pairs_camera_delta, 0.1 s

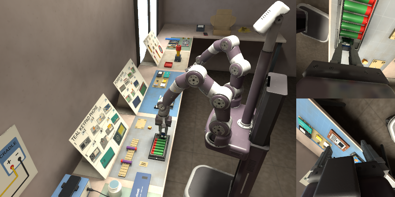R 339 -152 1725, -21 57 79, 55 74 -39, 94. L 96 214 1353, 3 82 57, -97 -10 20, 25. Base. Camera 1795, -2 -83 -56

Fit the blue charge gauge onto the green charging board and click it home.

R: position x=+0 y=+0 z=+0 rotation rx=+0.0 ry=+0.0 rz=+0.0 | L: position x=-2 y=+13 z=-5 rotation rx=-0.2 ry=+0.0 rz=+0.1 grip=-25 | base forward=+0 left=+0 turn_left=+0.0
